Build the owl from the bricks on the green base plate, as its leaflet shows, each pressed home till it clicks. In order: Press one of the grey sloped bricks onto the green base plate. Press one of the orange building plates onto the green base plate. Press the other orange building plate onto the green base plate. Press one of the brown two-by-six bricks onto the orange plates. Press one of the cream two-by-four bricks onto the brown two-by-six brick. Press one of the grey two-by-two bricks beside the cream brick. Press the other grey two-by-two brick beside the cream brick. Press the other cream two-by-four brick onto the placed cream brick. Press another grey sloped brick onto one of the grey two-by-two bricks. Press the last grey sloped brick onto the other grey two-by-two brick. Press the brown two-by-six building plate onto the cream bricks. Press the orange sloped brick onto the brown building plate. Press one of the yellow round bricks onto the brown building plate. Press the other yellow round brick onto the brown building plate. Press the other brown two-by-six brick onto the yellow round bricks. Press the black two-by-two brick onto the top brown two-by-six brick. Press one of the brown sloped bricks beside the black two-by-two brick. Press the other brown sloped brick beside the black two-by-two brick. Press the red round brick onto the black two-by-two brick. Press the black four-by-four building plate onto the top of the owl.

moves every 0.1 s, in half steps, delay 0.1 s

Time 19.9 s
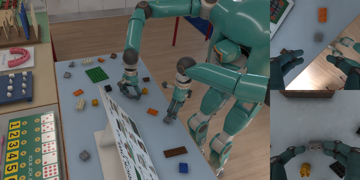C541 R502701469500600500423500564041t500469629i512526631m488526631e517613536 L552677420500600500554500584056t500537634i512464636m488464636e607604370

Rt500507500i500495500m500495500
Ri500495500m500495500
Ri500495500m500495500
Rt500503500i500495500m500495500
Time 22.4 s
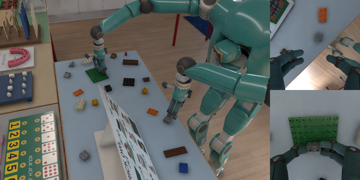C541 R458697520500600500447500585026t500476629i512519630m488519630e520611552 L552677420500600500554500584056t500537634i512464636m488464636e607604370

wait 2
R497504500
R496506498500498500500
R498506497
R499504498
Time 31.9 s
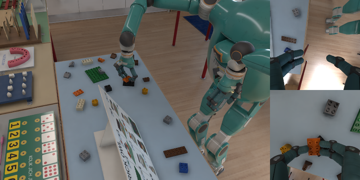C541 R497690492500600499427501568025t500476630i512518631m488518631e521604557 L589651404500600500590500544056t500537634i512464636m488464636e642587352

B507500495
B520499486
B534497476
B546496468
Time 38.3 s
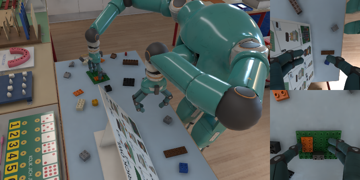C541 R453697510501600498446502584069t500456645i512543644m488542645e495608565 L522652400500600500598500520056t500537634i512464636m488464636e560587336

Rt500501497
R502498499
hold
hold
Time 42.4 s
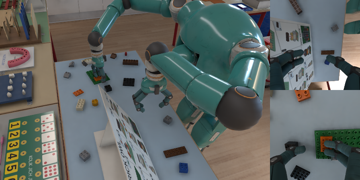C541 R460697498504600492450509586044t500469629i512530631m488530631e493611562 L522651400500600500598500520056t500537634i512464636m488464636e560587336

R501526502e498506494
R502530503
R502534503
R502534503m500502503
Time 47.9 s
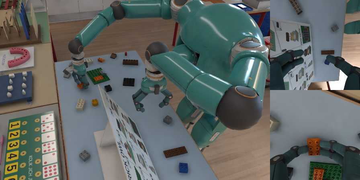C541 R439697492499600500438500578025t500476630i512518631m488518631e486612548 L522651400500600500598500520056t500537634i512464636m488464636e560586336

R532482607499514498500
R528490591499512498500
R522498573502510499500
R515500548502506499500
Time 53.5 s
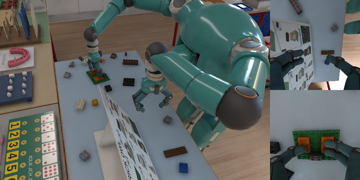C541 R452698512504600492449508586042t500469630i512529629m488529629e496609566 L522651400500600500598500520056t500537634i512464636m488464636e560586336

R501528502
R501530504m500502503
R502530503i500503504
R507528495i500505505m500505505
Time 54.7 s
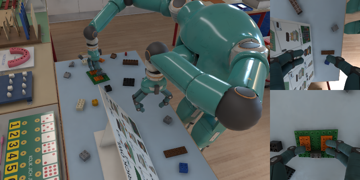C541 R453695512504600493449508586047t500469630i512533634m488534635e496607567 L522651400500600500598500520056t500537634i512464636m488464636e560587336

Ri500496497m500496496
Rt500496502i500504502m500504502
R500496500t500492509i500513515m500513515
R500492500t500479516i500520515m500520515
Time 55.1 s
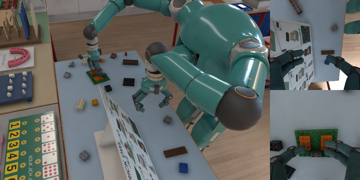C541 R452694512504600493449509586052t500466632i512535636m488535637e496606567 L522651400500600500598500520056t500537634i512464636m488464636e560587336

R500484500t500477513i500521510m500521510
R502478499t500474507i500524503m500524503
R504480492t500481501i500519500m500519500
R507486485500498500500t500487500
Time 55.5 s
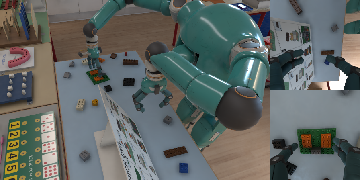C541 R453690511504600493449509586109t500437646i512563647m488563647e496605567 L522651400500600500598500520056t500537634i512464636m488464636e560587336

R511492477501496502500t500494499
R517498468
R521502458502496499500
R524500451503494500500
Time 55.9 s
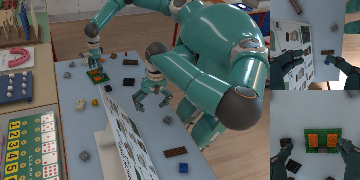C541 R456689504504600493447508584119t500431645i512568646m488568646e494605565 L522651400500600500598500520056t500537634i512464636m488464636e560587336

R527500441501494502500
R532500435501492502500
R534502431503492500500e477506457
R534502431503492500500
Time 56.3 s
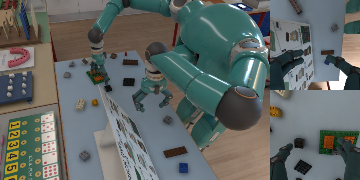C541 R463689490504600495442506581120t500431645i512568646m488568646e490607557 L522651400500600500598500520056t500537634i512464636m488464636e560587336

R533500432502492503500
R536502433501492502500
R533500430501492502500
R535500428503492500500
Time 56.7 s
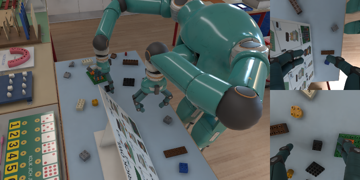C541 R469689477502600497438504578120t500431645i512568646m488568646e486609550 L522652400500600500598500520056t500537634i512464636m488464636e560586336

R536500430501494502500
R534500431501494502500e483506438
R532500435501492502500
R532500438501492502500
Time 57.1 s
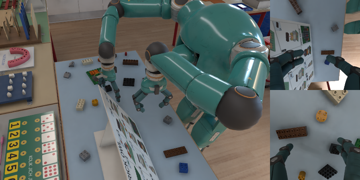C541 R478689459501600498433502574120t500431645i512568646m488568646e482612533 L522652400500600500598500520056t500537634i512464636m488464636e560587336

R527500444501494502500
R522500452501496502500
R519500462501496502500
R515500472501496502500
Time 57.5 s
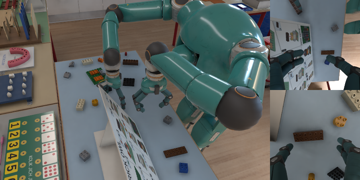C541 R483689449500600500430500571120t500431645i512568646m488568646e481614522 L522651400500600500598500520056t500537634i512464636m488464636e560587336

R509500481
R506500488
hold
hold
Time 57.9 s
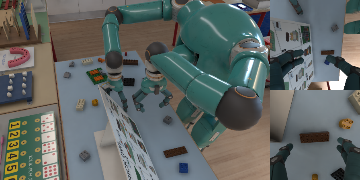C541 R485689446500600500429500571120t500431645i512568646m488568646e481615518 L522651400500600500598500520056t500537634i512464636m488464636e560587336

hold
R497506495500498500500t500506500i500494500m500494500
R492512489
R492520489500498500500
R493528490t500503500i500495500m500495500
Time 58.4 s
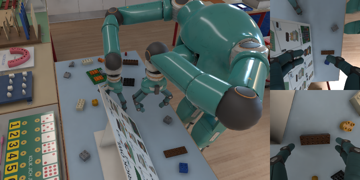C541 R483692444500600500428500570109t500437645i512562646m488562647e481616517 L522652400500600500598500520056t500537634i512464636m488464636e560587336

R497530495i500495500m500495500
R499528498t500502500i500495500m500495500
R500522500t500503500i500495500m500495500
R500512500t500503500i500495500m500495500
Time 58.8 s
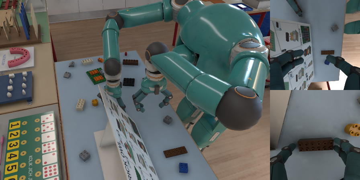C541 R483698443500600500428500569101t500439646i512557646m488557646e482620515 L522652400500600500598500520056t500537634i512464636m488464636e560587336

R500504500t500503500i500494500m500494500
Rt500504500i500494500m500494500
Rt500504500i500494500m500494500
Rt500501500i500499500m500499500
Rt500512501i500491501m500491501
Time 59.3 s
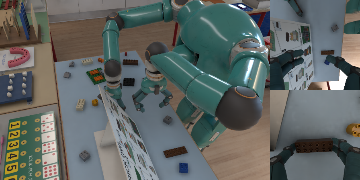C541 R483698443500600500428500569093t500442645i512552646m488552646e482620515 L522651400500600500598500520056t500537634i512464636m488464636e560587336

R498498501t500525500i500482500m500482500
R494490509t500534498i500475499m500475499e497486510
R489476523500502500500e496476522
R483458544500504500500t500535497i500473498m500473498e495468545
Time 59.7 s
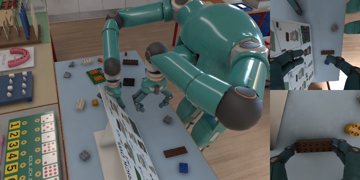C541 R482696446499600500428500570089t500444646i512550647m488550647e481617518 L522651400500600500598500520056t500537634i512464636m488464636e560587336

R473446566500506497500e496462567
R463454586500510497500e502464585
R456470600500512500500e511468595
R453486610500512500500e521474598
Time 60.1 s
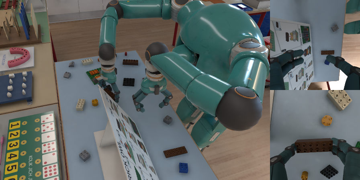C541 R474686464500600500434500575089t500444645i512550647m488550647e482609536 L522652400500600500598500520056t500537634i512464636m488464636e560587336

R451496611500512500500e527478593
R452502612502512499500
R451500611502512499500
R453500610500512500500
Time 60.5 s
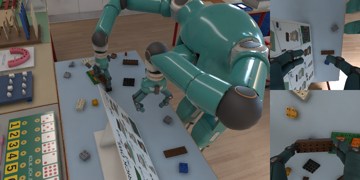C541 R463686489500600500441500581089t500444645i512550647m488550647e489605555 L522652400500600500598500520056t500537634i512464636m488464636e560587336

R455500606500512500500
R461500589500510500500
R469500571501508502500e520484532
R479504547501506502500e513488518
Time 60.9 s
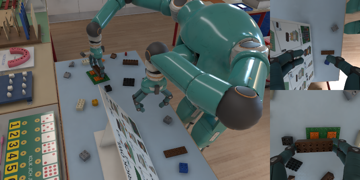C541 R455686509500600500447500585089t500444645i512550647m488550647e496602566 L522652400500600500598500520056t500537634i512464636m488464636e560587336

R488510528
R494514512
R500522503
R499514498
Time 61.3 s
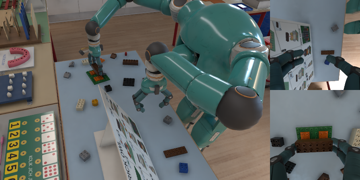C541 R453689513500600500448500586089t500444645i512550647m488550647e496603567 L522652400500600500598500520056t500537634i512464636m488464636e560587336

hold
hold
hold
R500504500499502498500
R498510501500502497500
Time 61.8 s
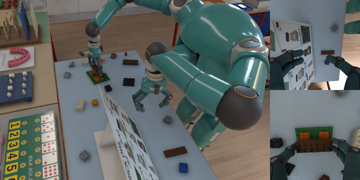C541 R453690513500600500449500586089t500444645i512550647m488550647e496603567 L522651400500600500598500520056t500537634i512464636m488464636e560587336

R498516501
R500518500
R500514500
hold
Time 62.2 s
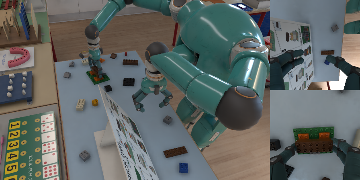C541 R453693513501600500449500586089t500444645i512550647m488550647e495605566 L522652400500600500598500520056t500537634i512464636m488464636e560587336

R501502502
hold
hold
hold
R503500500
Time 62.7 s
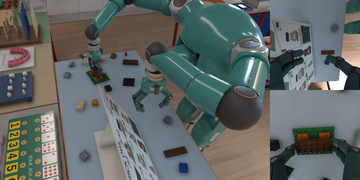C541 R453693513501600500449500586089t500444645i512550647m488550647e496605566 L522652400500600500598500520056t500537634i512464636m488464636e560587336

R504502502
R504504502
hold
R501504502
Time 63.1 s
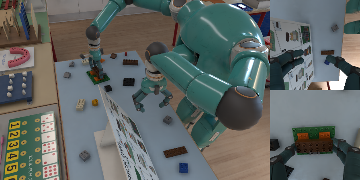C541 R454694513501600500449500586089t500444645i512550647m488550647e496605567 L522652400500600500598500520056t500537634i512464636m488464636e560587336

R500506500
R500514500
R502524499
R503530500
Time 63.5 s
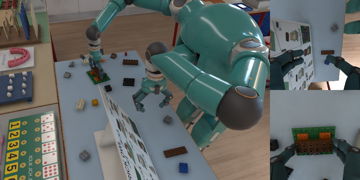C541 R454695513500600501449500586089t500444645i512551647m488551646e496606566 L522651400500600500598500520056t500537634i512464636m488464636e560586336

R503534500
R503532500503500500500
R503530500504500502500
R503526500503500500500
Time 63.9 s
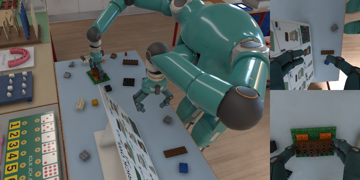C541 R454696513498600502449497586089t500445645i512551646m488551646e495606566 L522652400500600500598500520056t500537634i512464636m488464636e560587336

hold
hold
R500514500498500497500t500517500i500486500m500486500
R498504501497500495500t500499500i500500501m500500501
R498502501t500498500i500501500m500501500
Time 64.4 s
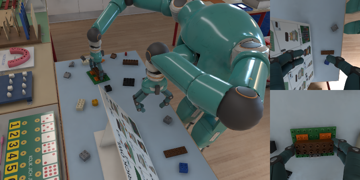C541 R454696513499600501449499586090t500444645i512551646m488551646e496607566 L522652400500600500598500520056t500537634i512464636m488464636e560587336

Rt500498500i500503500m500503500
Rt500498500i500503500m500503500
R500498500t500494500i500508500m500507500
R500492500t500493500i500508500m500508500
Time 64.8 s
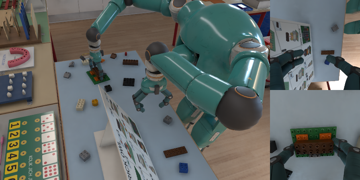C541 R454696513500600501449499586096t500441645i512554647m488554647e496606566 L522651400500600500598500520056t500537634i512464636m488464636e560587336

R500484500t500496500
R500474500
R502466499t500501500
R500468500
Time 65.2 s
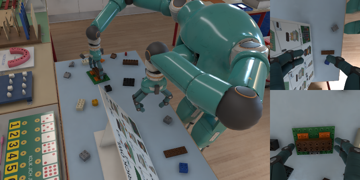C541 R454692513500600501449500586108t500436645i512561647m488561647e496604567 L522651400500600500598500520056t500537634i512464636m488464636e560586336

R500476500
R500488500499500498500
hold
hold
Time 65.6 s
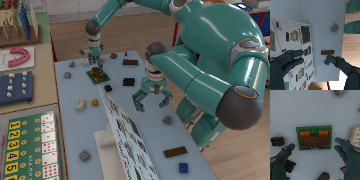C541 R454687513501600500449500586108t500436645i512561647m488561647e497602568 L522651400500600500598500520056t500537634i512464636m488464636e560587336

hold
R499502491500496500500t500510500i500492500m500492500
R498500480500490500500t500513500i500488500m500488500e488498484
R492500461500482500500i500488500m500488500
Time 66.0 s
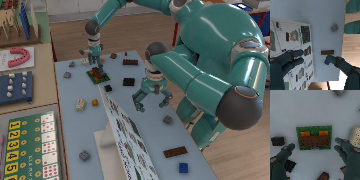C541 R454687512501600500447500585100t500441645i512558647m488558647e496602567 L522651400500600500598500520056t500537634i512464636m488464636e560586336

R488500445500474500500t500507500i500488499m500488499
R484502423500466500500t500504500i500488494m500488494
R481500408500458500500t500504500i500488490m500488490
R480500396500452500500t500506499i500494493m500494493
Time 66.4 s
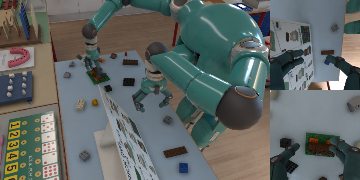C541 R451687498501600500430500571075t500450645i512542644m488542644e488606554 L522651400500600500598500520056t500537634i512464636m488464636e560586336

R479502392498450501500t500508494i500496494m500496494
R479504392498450501500t500509491e469516404
R481508393500452500500t500508495i500498500m500498500e474514398
R481512398500454500500t500509500i500494498m500494498e484518398
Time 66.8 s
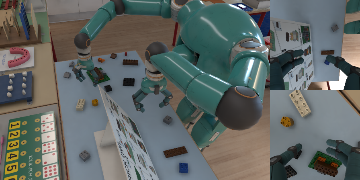C541 R446688474501600500408501540059t500460639i512536636m488536636e481610533 L522652400500600500598500520056t500537634i512464636m488464636e560587336

R482514405498456501500t500501500i500501500m500501500e493518404
R484516423498464501500t500501498i500499499m500499499
R490518441498472501500t500504497i500497499m500497499
R493514463500482503500t500499496i500502500m500502500
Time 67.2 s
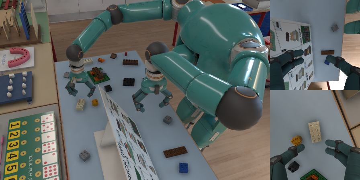C541 R442691455501600500401501511053t500464638i512534636m488534636e481614514 L522652400500600500598500520056t500537634i512464636m488464636e560587336

R495510479500490503500t500498498
R497508492
R499506498
hold
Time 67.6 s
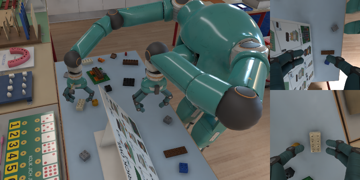C541 R441693451500600500400500504055t500463635i512536636m488536636e481616511 L522651400500600500598500520056t500537634i512464636m488464636e560587336

hold
hold
R500504500t500505495i500495495m500495495
R500512500
R499522498i500495496m500495496
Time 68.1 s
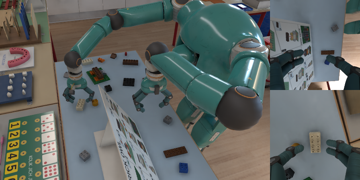C541 R441694451499600500400499504051t500466633i512533633m488533633e481616511 L522651400500600500598500520056t500537634i512464636m488464636e560587336

R499528498i500496498m500496498
R500530500i500495499m500495499
R500528500t500501500i500495500m500495500
R500520500t500502500i500495500m500495500
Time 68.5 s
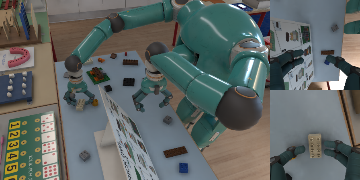C541 R441700451500600500400500504043t500468630i512528630m488528630e482620509 L522652400500600500598500520056t500537634i512464636m488464636e560587336

R500512500t500503500i500495500m500495500
R500506500t500507500i500495500m500495500
Ri500495500m500495500
Ri500495500m500495500
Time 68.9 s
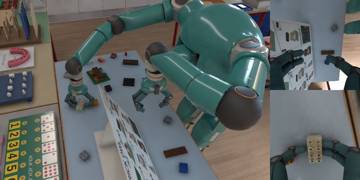C541 R441702451499600500400499504033t500473630i512522631m488522631e483621509 L522651400500600500598500520056t500537634i512464636m488464636e560587336

Rt500501500i500495500m500495500
Rt500502498i500498499m500498499
R500498500t500509495i500493496m500493496
R500490500t500516492i500489494m500489494
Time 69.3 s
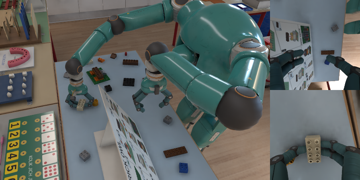C541 R441702451499600500400499504028t500475629i512519630m488519630e483621509 L522652400500600500598500520056t500537634i512464636m488464636e560587336

R500476503t500516492i500488494m500488494
R503458510499498498500t500517492i500486494m500486494
R505448524499494498500
R508458546500488500500e492466557
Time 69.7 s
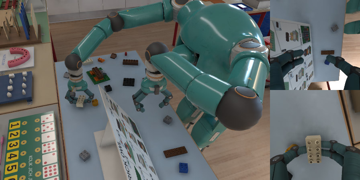C541 R441694453500600499400500502026t500476629i512519630m488519630e481617514 L522651400500600500598500520056t500537634i512464636m488464636e560587336

R514476568500480500500e495470575
R519490592502474499500
R523498611502470499500
R523498619500468500500
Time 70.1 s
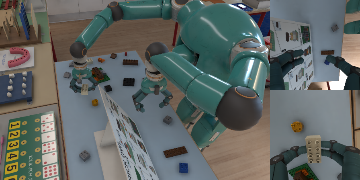C541 R445691472500600500401500483026t500476629i512519630m488519630e482611534 L522652400500600500598500520056t500537634i512464636m488464636e560587336

R525500622500468500500
R526502619500468497500
R522502614500470497500e539472590
R519500599500474500500
